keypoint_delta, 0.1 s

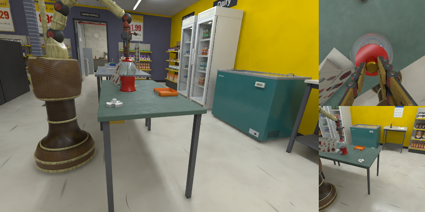R -280 -7 1462, -1 100 0, -26 0 -96, 26. Base. Camera 1050, 1 29 96, 100 -4 0

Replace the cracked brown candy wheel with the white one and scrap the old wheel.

R499500499503500513498500487 B500500500
